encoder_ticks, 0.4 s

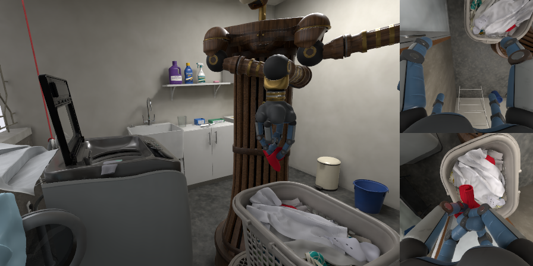R joints -84 75 89 104 105 95 91, 575 95 1092, 0 0 -100, 35 94 0, 4, tips 0 -5 175, -16 0 150, -1 19 182, 25 0 113. L joints 79 97 -79 105 -81 99 -63, 590 524 1310, 0 0 -100, 0 -100 0, 195, tips 0 110 179, 110 0 179, 0 -110 179, -110 0 179. Torso joints 489. Camera 1308 103 1328, -91 -35 -22, -35 94 -4
1093,2902,3055,3227,3240,3124,3088,4,0,-5,175,-16,0,150,-1,19,182,25,0,113,2946,3147,1149,3242,1128,3173,1335,195,0,110,179,110,0,179,0,-110,179,-110,0,179,489

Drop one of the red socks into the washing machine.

1096,2904,3055,3262,3235,3133,3051,0,0,0,173,-19,0,146,0,6,176,25,0,113,2946,3147,1150,3242,1128,3173,1335,195,0,110,179,110,0,179,0,-110,179,-110,0,179,489
